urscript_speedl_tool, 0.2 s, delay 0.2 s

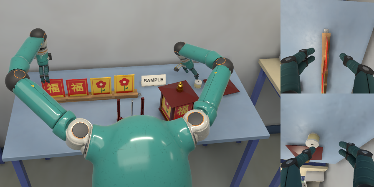R 337 1173 1442, 41 88 23, -49 1 87, 61, tips 0 -40 146, 12 38 147, -12 38 147. L -442 1067 1269, 0 100 1, -13 -1 99, 65, tips 0 42 146, 12 -41 146, -12 -41 146. Base. Camera 1241, 2 68 73, 100 -3 0

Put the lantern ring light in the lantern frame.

speedl(in_tool([0.023, -0.114, -0.023, 0.00, 0.00, 0.00]), a=5) # right
rq_move(130) # right
set_thumb([0.000, 0.000, 0.000]) # right
set_index([0.000, 0.000, 0.000]) # right
set_middle([0.000, 0.000, 0.000]) # right
speedl(in_tool([0.000, 0.000, 0.000, 0.00, 0.00, 0.00]), a=5) # left
rq_move(173) # left
set_thumb([0.000, -0.008, 0.000]) # left
set_index([0.000, 0.004, 0.000]) # left
set_middle([0.000, 0.004, 0.000]) # left
set_base([0.000, 0.000, 0.00])
